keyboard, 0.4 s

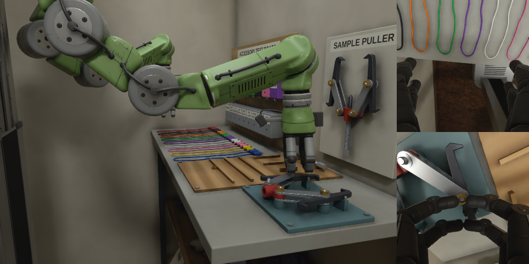R 224 215 655, 7 100 -1, 18 0 98, 8, tips 18 -12 130, 18 12 131, -18 8 129, -18 -7 129. L -137 140 1200, 0 100 0, 31 0 -95, 126, tips 18 74 147, 18 -74 147, -18 -74 147, -18 74 147. Base. Camera 259, 0 18 98, 100 1 0

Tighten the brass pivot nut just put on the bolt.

R> a10 r1 s12 e50 x8 index 0 -1 0 middle 0 -2 -1 ring 0 2 -1
